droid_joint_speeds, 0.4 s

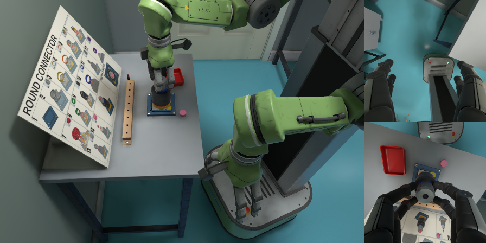R joints -1 -34 75 68 125 141 41, 424 -190 118, 0 0 -100, 7 100 0, 33, tips 18 -24 146, 18 25 146, -18 24 146, -18 -24 147. L joints 1 -41 83 72 118 150 -152, 404 201 154, 0 0 -100, 0 -100 0, 126, tips 18 74 147, 18 -74 147, -18 -74 147, -18 74 147. Torso joints 740. Base. Camera 627 383 749, -26 -52 -81, -92 40 4

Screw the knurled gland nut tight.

[0.00, -0.17, 0.31, -0.26, 0.18, -0.25, -1.96, 0.74, 0.000, 0.000, 0.000, 0.000, 0.000, 0.000, 0.000, 0.000, 0.000, 0.000, 0.000, 0.000, 0.00, 0.00, 0.00, 0.00, 0.00, 0.00, 0.00, 0.00, 0.000, 0.000, 0.000, 0.000, 0.000, 0.000, 0.000, 0.000, 0.000, 0.000, 0.000, 0.000, 0.000, 0.000, 0.000, 0.000]
